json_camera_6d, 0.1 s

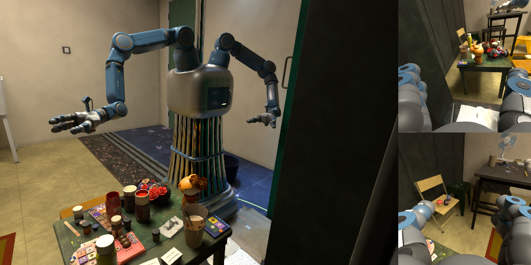R -451 -18 716, -45 34 -82, -89 -17 42, 83, tips 0 -53 116, 15 52 117, -15 52 117. L 352 -58 1182, -58 32 -75, -81 -13 57, 115, tips 0 72 116, 15 -71 117, -15 -71 117. Camera 1042, 4 -96 -29
{"right": {"position": [-0.451, -0.018, 0.716], "rotation": [-0.002, -0.924, -0.383, -0.892, -0.171, 0.418], "gripper": 0.083, "thumb": [0.000, -0.053, 0.116], "index": [0.015, 0.052, 0.117], "middle": [-0.015, 0.052, 0.117]}, "left": {"position": [0.352, -0.058, 1.182], "rotation": [-0.086, -0.939, -0.334, -0.809, -0.130, 0.574], "gripper": 0.115, "thumb": [0.000, 0.072, 0.116], "index": [0.015, -0.071, 0.117], "middle": [-0.015, -0.071, 0.117]}}

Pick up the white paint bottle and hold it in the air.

{"right": {"position": [-0.452, -0.013, 0.718], "rotation": [-0.002, -0.924, -0.383, -0.892, -0.171, 0.418], "gripper": 0.083, "thumb": [0.000, -0.054, 0.116], "index": [0.015, 0.052, 0.117], "middle": [-0.015, 0.052, 0.117]}, "left": {"position": [0.352, -0.058, 1.181], "rotation": [-0.086, -0.939, -0.333, -0.809, -0.130, 0.574], "gripper": 0.115, "thumb": [0.000, 0.072, 0.116], "index": [0.015, -0.071, 0.117], "middle": [-0.015, -0.071, 0.117]}}
